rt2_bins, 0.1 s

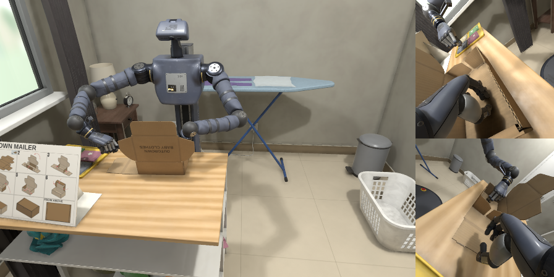R 528 -267 67, 0 14 -99, -5 99 14, 9, tips 18 30 107, 18 65 108, 6 44 74, -10 40 66, -21 39 60. L 503 42 16, 1 -1 -100, -5 100 -1, 15, tips 15 -34 122, 23 -63 124, 6 -65 124, -10 -41 65, -21 -39 58. Base. Camera 1597 385 745, -87 -13 -47, -12 99 -3

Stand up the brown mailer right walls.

0 128 127 125 128 128 128 228 128 128 128 128 127 128 128 128 128 128 128 128 128 128 128 128 128 128 128 128 128 189 128 128 128 128 128 128 128 128 128 128 128 128 128 128 128 128 128 128
